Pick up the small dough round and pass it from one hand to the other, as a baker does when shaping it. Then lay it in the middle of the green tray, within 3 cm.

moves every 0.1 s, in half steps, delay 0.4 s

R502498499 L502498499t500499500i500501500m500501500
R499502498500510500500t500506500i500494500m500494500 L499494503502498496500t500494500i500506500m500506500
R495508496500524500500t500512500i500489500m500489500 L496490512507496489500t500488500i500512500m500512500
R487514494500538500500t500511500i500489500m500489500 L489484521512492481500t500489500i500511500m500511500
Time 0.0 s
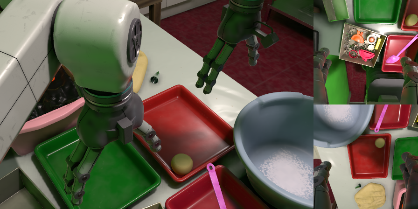C544 R541601386500600500419500441126t500425646i512574647m488574647e637556387 L486601324500600500581500559126t500575645i512426647m488426647e457557236

R480520491500550500500t500509499i500490499m500490499 L483482529513488475500t500490500i500511500m500511500
R478524490500558500500t500507500i500489500m500489500e476494496 L482480535515488472500t500493500i500511500m500511500
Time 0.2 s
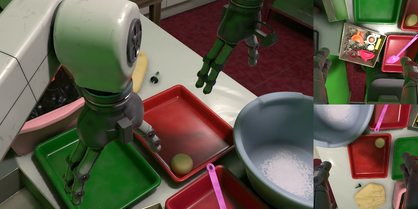C544 R541601386500600500419500441126t500425646i512573647m488573647e637556387 L486601324500600500581500559126t500574646i512427647m488427647e457557236

R478528490500564500500t500506500i500489500m500489500e477490493 L483478537516488469500t500495500i500511500m500511500
R478528490501568502500t500506500i500495500m500495500 L483476537518486468500t500495500i500504500m500504500
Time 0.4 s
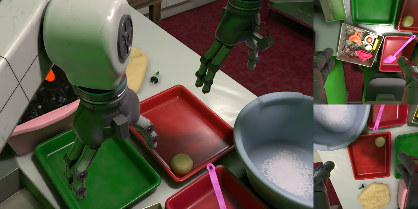C544 R540603386500600500413500450114t500434646i512565647m488565647e636556387 L485600326505600503579494561114t500566646i512435647m488435647e456558236

R479530489501568502500t500506500i500496500m500496500 L483478537517486466500t500494500i500503500m500503500
R480528491501568502500t500507500i500496500m500496500 L484478538515488467500t500501500i500503500m500503500
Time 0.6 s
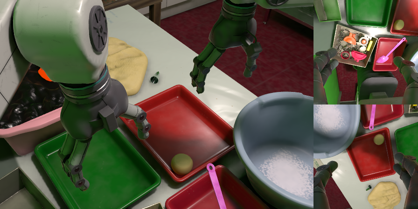C544 R537606385501600499404500473100t500440646i512557647m488557647e633556387 L483598331517598510574481564099t500559646i512443647m488443647e455561235

R480530491500570500500t500499500e472494493 L482478539514488466500t500491501i500511500m500511500
R481532493500568500500t500509501i500488500m500488500e474492492 L482478539514488466500t500498500i500501500m500501500
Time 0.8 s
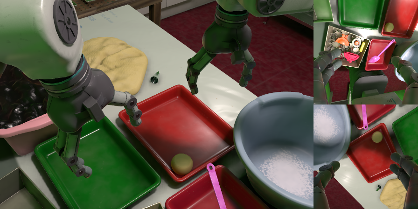C544 R535609384500600499400500492093t500443646i512552647m488552647e632555386 L482596334525596515570471566092t500557646i512448647m488448647e454562235

R482532494501568502500t500502500i500499500m500499500e475496494 L483478537513488464500t500494500i500503500m500503500
R484536493501570502500t500504500i500497500m500497500e476500496 L484478538513488464500t500500499i500496500m500496500
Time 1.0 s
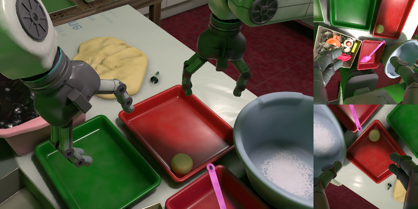C544 R532612383500600500401500516088t500446646i512551647m488551647e630555386 L480594338536591522562459567089t500554646i512449647m488449647e453565234

R487534494500568500500t500499499i500504500m500504500e476502496 L484480538513488464500
R488534496500570500500e478500495 L483478541513490464500
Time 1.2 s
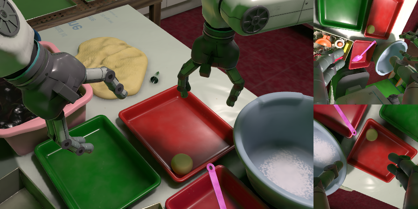C544 R530615382501600500408501540084t500447646i512548647m488548647e627554385 L478592343545585528554449567081t500552647i512454647m488454647e452568235

R490536495501568502500e478500495 L485482540510490463500
R490536495501570502500e478500495 L485478540510492463500
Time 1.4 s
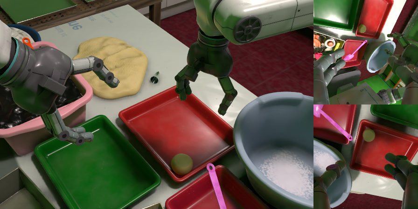C544 R528619382500600500421500561076t500452646i512544647m488544647e625553385 L476590347555577534544440567080t500550646i512453647m488453647e452570236

R492538495499568503500e478500495 L485480540510492463500
R495536496498566501500 L485480540510492463500
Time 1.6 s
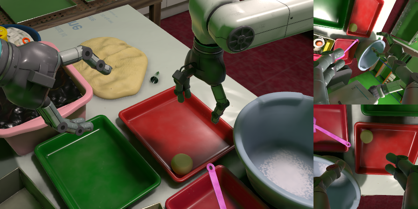C544 R526623381501600500438500579077t500451646i512546647m488546647e623553384 L474588351563567539532432565082t500550646i512451647m488451647e451573237

R498534497500562500500 L487480536508494464500
R498536497500556500500 L488482533508496467500
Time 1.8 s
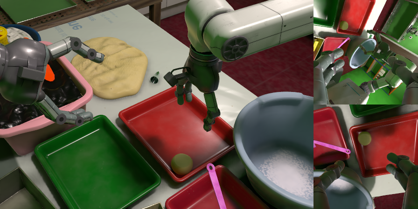C544 R525627381500600500460500591079t500451646i512547647m488547647e621552383 L472586355570557544521426564082t500550646i512451647m488451647e451576239

R498538497501546502500 L490484530507496470500
R499538498501530502500e480508498 L494486525506496475500
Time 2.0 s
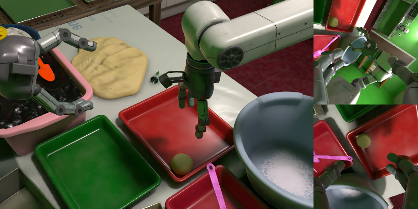C544 R524632380500600500483500599079t500451646i512547647m488547647e619552383 L470583360575546547509422562083t500550646i512451647m488451647e450579242

R499538498 L495488519505498481500e504512526
R499526498500504500500 L497492511504498488500
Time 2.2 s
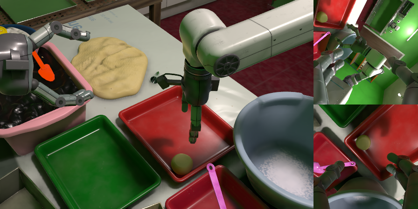C544 R523635380500600500506500600079t500451646i512547647m488547647e617552382 L468581364580534550498420559083t500550646i512451647m488451647e450582245

R502510499
hold
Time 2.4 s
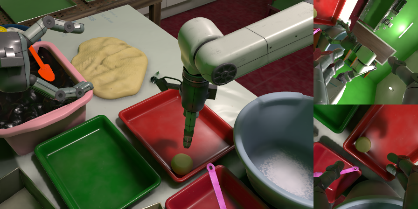C544 R522640380500600500520500598079t500451646i512547647m488547647e616553382 L467580367582525551489419557083t500550646i512451647m488451647e450584248

hold
hold
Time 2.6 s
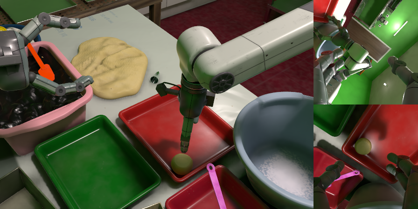C544 R522644380500600500524500597079t500451646i512547647m488547647e614553382 L466579369583519552483419556083t500550646i512451647m488451647e451586250

hold
L504496500
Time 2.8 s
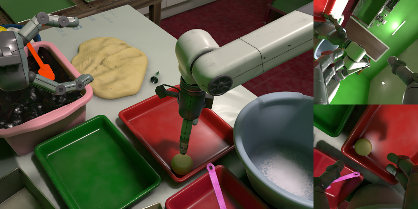C544 R522645380500600500524500597079t500451646i512547647m488547647e614554382 L466579369583518553482419555083t500550646i512451647m488451647e451586250

R504496500 L507494500
L509494499
R504494500
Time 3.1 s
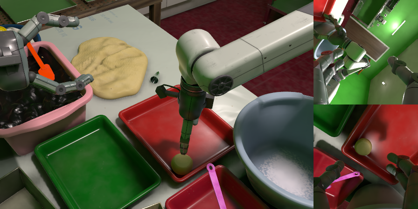C544 R522645380500600500524500597079t500451646i512547647m488547647e614554382 L466579369583518553482419555083t500550646i512451647m488451647e451586250

L503496498
hold
R502500499
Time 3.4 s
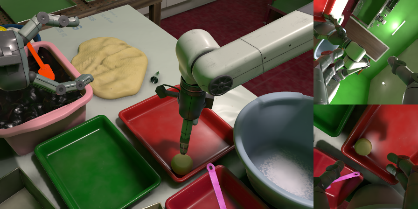C544 R522645380500600500524500597079t500451646i512547647m488547647e614554382 L466579369583518553482419555083t500550646i512451647m488451647e451586250

R502514499
R502534499
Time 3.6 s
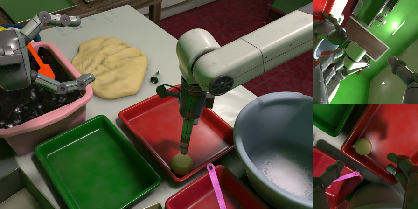C544 R522644380500600500524500597079t500451646i512547647m488547647e614554382 L467578369583518553482419555083t500550646i512451647m488451647e451586250

R500554500
R498564501e478532506
